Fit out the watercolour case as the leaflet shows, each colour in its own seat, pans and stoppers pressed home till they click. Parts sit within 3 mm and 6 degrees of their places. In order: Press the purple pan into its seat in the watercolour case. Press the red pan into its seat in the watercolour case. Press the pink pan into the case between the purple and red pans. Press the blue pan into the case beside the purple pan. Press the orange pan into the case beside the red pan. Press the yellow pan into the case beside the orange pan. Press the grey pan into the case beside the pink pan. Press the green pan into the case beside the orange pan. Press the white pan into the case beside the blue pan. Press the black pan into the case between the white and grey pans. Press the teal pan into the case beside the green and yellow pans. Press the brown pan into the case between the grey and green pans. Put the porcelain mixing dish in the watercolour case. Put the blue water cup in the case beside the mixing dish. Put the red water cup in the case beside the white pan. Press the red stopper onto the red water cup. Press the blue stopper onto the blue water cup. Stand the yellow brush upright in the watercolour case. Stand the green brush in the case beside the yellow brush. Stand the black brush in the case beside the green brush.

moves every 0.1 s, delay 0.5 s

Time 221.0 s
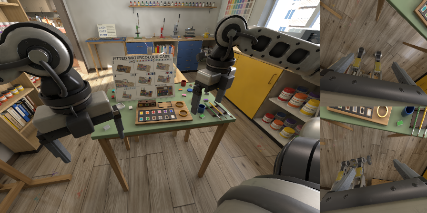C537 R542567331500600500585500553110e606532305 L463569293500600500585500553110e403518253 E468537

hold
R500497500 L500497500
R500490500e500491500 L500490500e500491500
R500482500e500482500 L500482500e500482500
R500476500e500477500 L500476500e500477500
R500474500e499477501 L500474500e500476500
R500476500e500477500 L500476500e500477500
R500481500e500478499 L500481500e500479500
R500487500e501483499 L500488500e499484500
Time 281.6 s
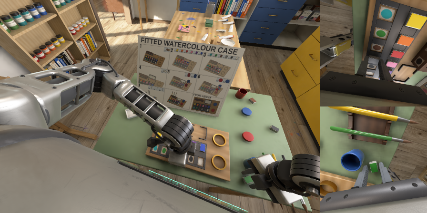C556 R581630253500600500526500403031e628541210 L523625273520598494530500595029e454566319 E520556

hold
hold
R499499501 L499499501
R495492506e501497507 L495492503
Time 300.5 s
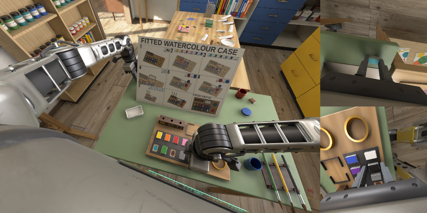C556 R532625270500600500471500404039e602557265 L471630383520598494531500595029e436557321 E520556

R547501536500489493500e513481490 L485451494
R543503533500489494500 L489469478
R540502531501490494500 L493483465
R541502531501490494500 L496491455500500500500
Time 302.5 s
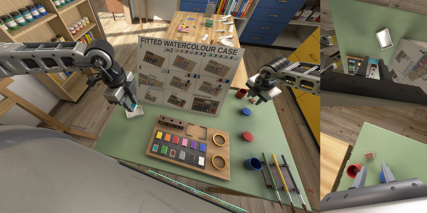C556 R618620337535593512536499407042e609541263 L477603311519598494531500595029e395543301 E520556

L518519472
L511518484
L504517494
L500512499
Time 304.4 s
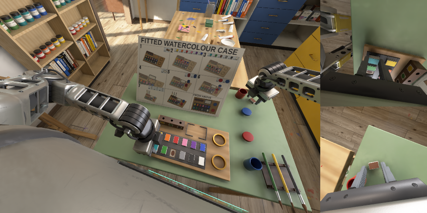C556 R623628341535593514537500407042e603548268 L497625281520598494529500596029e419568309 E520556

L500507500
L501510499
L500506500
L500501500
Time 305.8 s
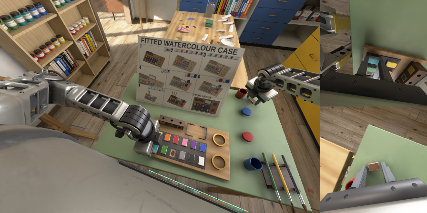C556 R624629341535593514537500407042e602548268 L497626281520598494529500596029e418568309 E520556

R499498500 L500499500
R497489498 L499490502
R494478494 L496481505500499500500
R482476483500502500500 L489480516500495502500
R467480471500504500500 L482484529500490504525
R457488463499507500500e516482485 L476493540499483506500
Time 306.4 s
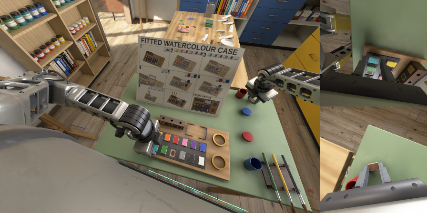C556 R624629341535593514537500407029e602548268 L497625281520598494529500596039e419568309 E520556

R453494459499510500500e510488490 L471501547499477508500
R452499457499511501500e505494495 L469505551500474508500
R452500457499511501500 L469506550500474508500
R452499457499512500500 L472506544500477508500
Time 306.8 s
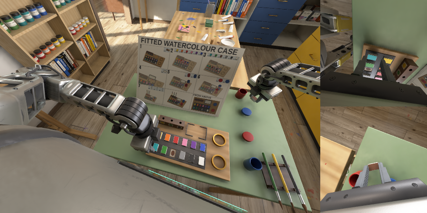C556 R620622338535593514536500407029e607543265 L495619284519598495526500596039e416564310 E520556

R451500457499512500500 L476506537500481507500
R449499460500512500500 L480506531501487505500
R447499463500511500500 L484508525501493503500
R444499467499511500500 L490509517500497501500
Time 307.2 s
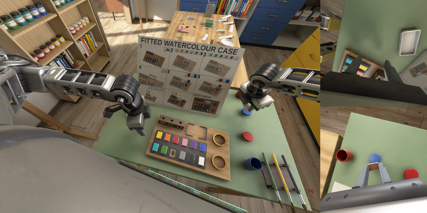C556 R601618322536593509524500403029e613537259 L484618303510599498496502600064e406556308 E520556

R442500471499512501500 L495510509
R441499475500512501500 L498507504
R440499476500511500500 L500504501
R440499476499511500500e455515526
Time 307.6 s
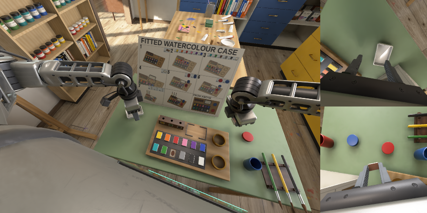C556 R580618304538593503507501400029e611539261 L473621320501600500467500595064e403553306 E520556

R440499477499511500500e451504526 L500501499e500497502
R444499478500510500500e451503522 Le500496501
R448500479500508500500e452500517
R456504482500505501500e457500512
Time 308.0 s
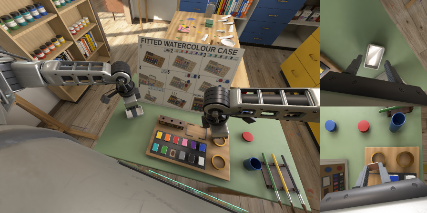C556 R555617292537593497491500400029e600545271 L470625325500600500465500594064e403554306 E520556

R465508487e466502507
R479511493e478507502
R490512497e490509499
R497509499
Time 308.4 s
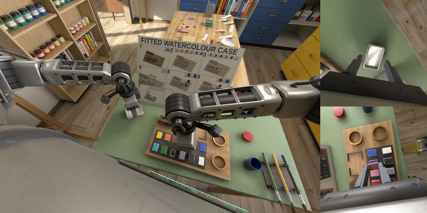C556 R530616282537592491475500403029e580548282 L470625325500600500465500594064e403553306 E520556

R499505500
R500502500 L500500500
hold
hold
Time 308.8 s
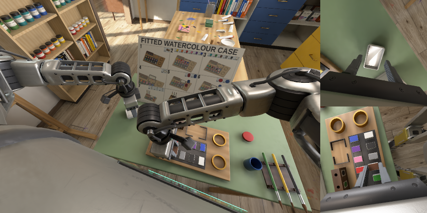C556 R515619276536593489471500404029e565549285 L470625325500600500465500594064e403553306 E520556

hold
hold
R501503500 L501507500
R502506500 L501513500
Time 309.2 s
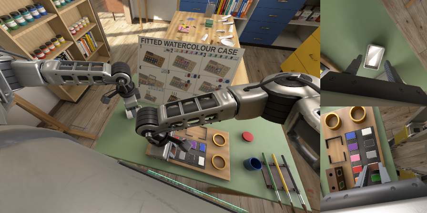C556 R514622276536593489471500404029e564551285 L470625325500600500465500594064e403553306 E520556

R501508500 L501513500
R500508500 L500509501
L500505500
hold
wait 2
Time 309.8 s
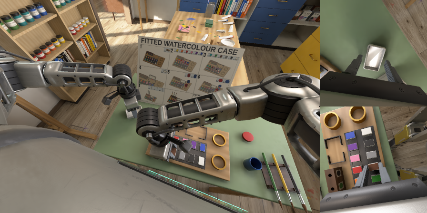C556 R514623276536593489471500404029e564552285 L471628325500600500465500594064e404554306 E520556

R502507500
R502510500
R502506500
R502501500
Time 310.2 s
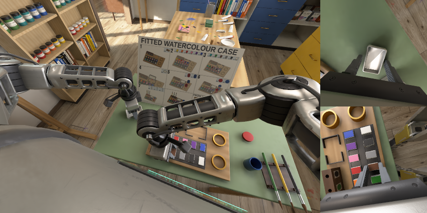C556 R514625276536593489471500404029e564553284 L471630325500600500465500594064e404555306 E520556

R501499501
R501498501
hold
hold
R501498501500500500510 L500500500500501500460
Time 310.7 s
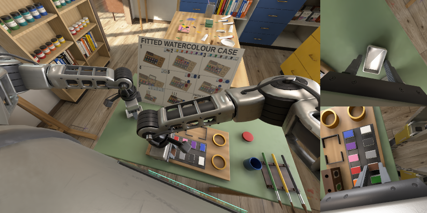C556 R514625276536593489471500404029e564553285 L471630325500600500465500594064e404555306 E520556

L500500500500501500460
L500501500500500500460
L500501500500500500490
L500500500500500500490
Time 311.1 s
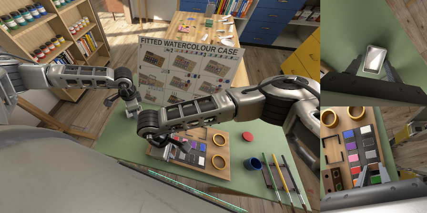C556 R514625276535593489471500404029e564553284 L471630325500600500465500594064e404555306 E520556

L500500500500500500490
R501499500 L500498500
R506491499 L501488500
R514483498 L504476499
R531483495500497502500 L516466494500503500500
R547488493500494505517 L530463489500507500500
R556493493500490508500 L545471484500512500500
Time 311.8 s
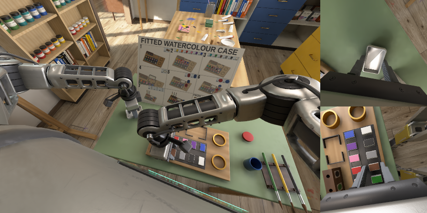C556 R515625276535593489471500404039e564552284 L471630325500600500465500594049e404555306 E520556

R559496493501488510500 L554483481500515500500
R560497492501487511500 L558490479500516500500
R559497491500487511500 L560492478500516500500
R559497491500488511500 L560492478500516500500e563506517
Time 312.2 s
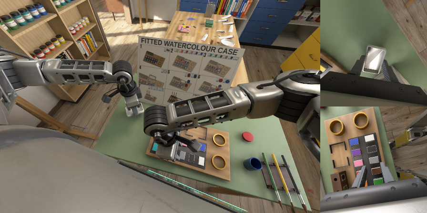C556 R521619275535593490473500404039e572548284 L474621324500600500467500594049e405553307 E520556

R559497492500488511500 L559493477500516500500e564502512
R557496492500488510500 L559493478500515499500
R553497492501489509500 L559494478500515499500
R545500493501492506500 L555502480500515499500
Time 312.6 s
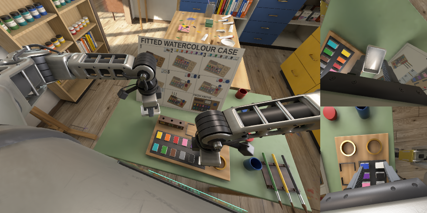C556 R546617271522597496489498401056e602540270 L495612316500600500487500599049e423557317 E520556

R537503495500495503500e505504453 L548512482500513500500e530501496
R524506497 L532523489500508500500e532510488
R514508498 L518529495501504500500e517514489
R506507499 L506527498
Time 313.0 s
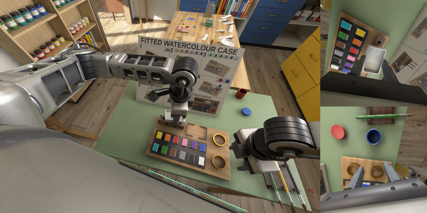C556 R571615268506600499508499400056e625532236 L520609306500600500510500599049e450558322 E520556

L501520500
R500501500 L499511500
L499505500
hold
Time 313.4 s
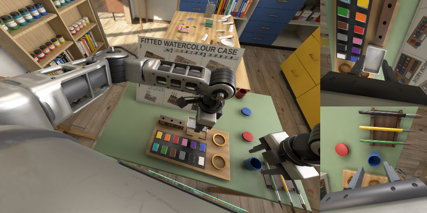C556 R586616265499600500516500401056e629533214 L540613299500600500528500596049e471560319 E520556

hold
hold
L500500500
hold
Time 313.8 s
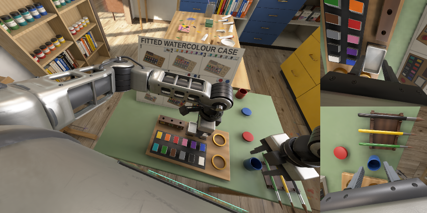C556 R588618265500600500516500401056e629533214 L542622298500600500529500596049e472564316 E520556

hold
R499508500 L501503500
R499515499 L501506500
R499516499 L500508500
R500513500 L500509500
R500509500 L500506499
R500506500 L500502499
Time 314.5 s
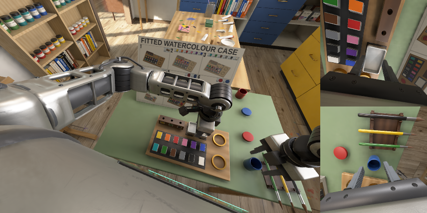C556 R588618265500600500516500401056e629533214 L542623298500600500529500596049e472564316 E520556

R500503500
hold
R500501500
hold
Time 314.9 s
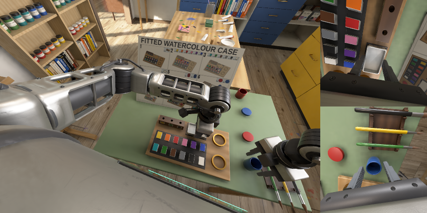C556 R587624265500600500516500401056e629535217 L542626298500600500529500596049e472565315 E520556

hold
hold
R500499500500500500460 L500502500500500500512
R500499500500500500460
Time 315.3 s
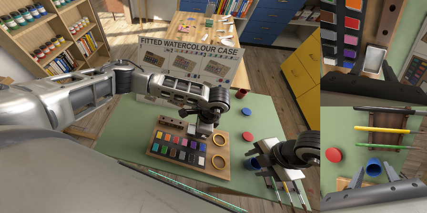C556 R587626265500600500516500401056e629536217 L542626298500600500529500596049e472565315 E520556

R500500500500500500460
R500500500500500500490
R500500500500500500490
R500500500500500500490
L498493500
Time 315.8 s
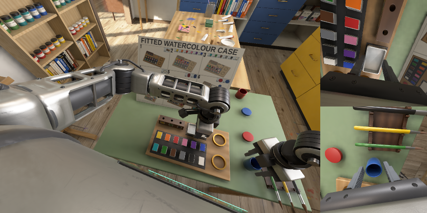C556 R587626265500600500516500401053e629536217 L542626298500600500529500596051e472565315 E520556

L496482501
R498495502 L484475504500501500500
R495487505 L466475508500502500500
R488481511500504500500 L450480512499504500483
R481481518500510500500 L442487514499507500500
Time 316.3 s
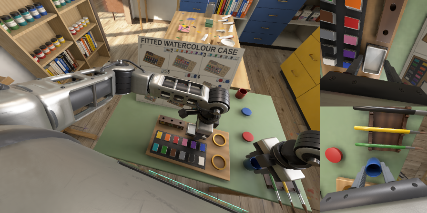C556 R587626265500600500516500401040e629536217 L542626298500600500529500596061e472565315 E520556

R474484524500517500500 L438493515500508501500
R468485530500524500500e490495548 L437495515500508501500
R467487530500525500500e488496547 L437495515500509501500
R472490527500522500500 L437495515500509500500
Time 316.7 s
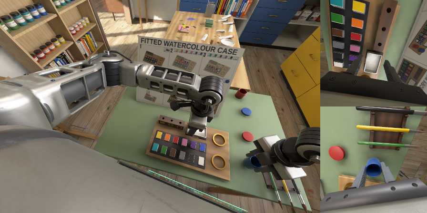C556 R586622266500600500515500401040e628535218 L532616301500600500531499595061e465561319 E520556

R477495522500516501500 L437495514499508500500
R480499519500510500500 L437494515500508501500
R484504514 L438495515500509501500
R491509509501501500500 L438495515500509501500
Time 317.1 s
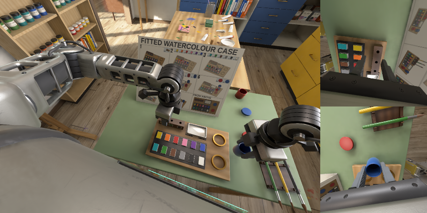C556 R574616278500600500487500401040e626534232 L506613307500600500542499591044e438556322 E520556

R497509504 L439495514500508501500
R499506501 L442494513500507500500
R500503500 L448495512500506500500
L456497510500505501500
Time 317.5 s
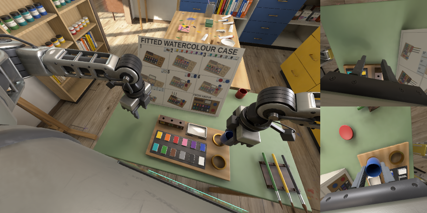C556 R565614287500600499467499406040e621534247 L479610314500600500553499585044e410548313 E520556

L467498508
R500500500 L477498506
L487498504
L494499501
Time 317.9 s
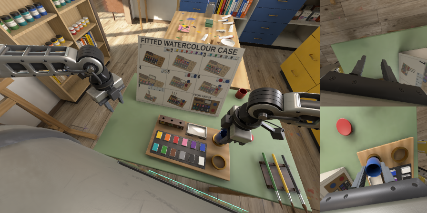C556 R563617288500600500467500406040e619536250 L453608320501600500562499578044e389539295 E520556

L498500500500500500500
hold
hold
R500503500
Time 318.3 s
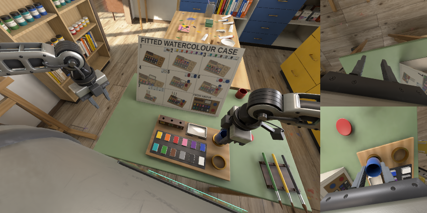C556 R563617288500600500467500406040e619536250 L441607323500600500565500576044e383534284 E520556

R500506499
R500510499
R500511500
R500507500
hold
